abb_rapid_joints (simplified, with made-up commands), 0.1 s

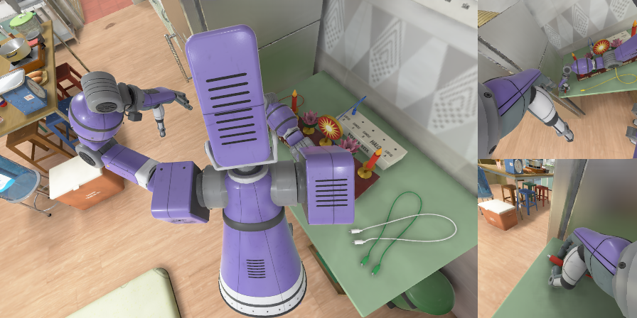R joints 70 2 -32 68 46 -66 -1, 585 77 -1, -22 32 -92, 82 58 0, 13, tips 18 27 107, 17 67 108, 6 44 74, -10 40 66. L joints 127 67 -22 130 124 -111 42, 267 217 429, 0 0 -100, -82 57 0, 96, tips 15 12 123, 21 -106 124, 4 -106 125, -13 -107 122. Torso joints 395. Base. Camera -176 -69 924, 50 15 -85, 2 -99 -17
T_ROB_R: MoveAbsJ [69.8,2.1,-32.3,68.1,46.2,-66.5,-0.6], v10, fine, tool0;
T_ROB_R: g_MoveTo 13.1;
T_ROB_R: Set_thumb [17.6,27.1,106.6];
T_ROB_R: Set_index [17.4,66.7,107.7];
T_ROB_R: Set_middle [6.5,43.7,74.3];
T_ROB_R: Set_ring [-9.9,40.2,65.6];
T_ROB_L: MoveAbsJ [126.6,66.8,-22.0,130.0,123.7,-111.0,42.2], v10, fine, tool0;
T_ROB_L: g_MoveTo 96.0;
T_ROB_L: Set_thumb [15.1,12.1,123.1];
T_ROB_L: Set_index [21.1,-105.7,124.2];
T_ROB_L: Set_middle [4.0,-106.2,125.3];
T_ROB_L: Set_ring [-12.5,-106.9,121.5];
Set_torso [395.1];
Set_base [0.0,0.0,0.0];

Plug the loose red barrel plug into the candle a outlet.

T_ROB_R: MoveAbsJ [69.8,2.2,-32.3,67.8,46.3,-66.3,-0.9], v20, fine, tool0;
T_ROB_R: g_MoveTo 7.1;
T_ROB_R: Set_thumb [17.6,32.1,106.6];
T_ROB_R: Set_index [18.4,61.7,107.7];
T_ROB_R: Set_middle [5.6,43.8,74.0];
T_ROB_R: Set_ring [-9.9,40.4,64.9];
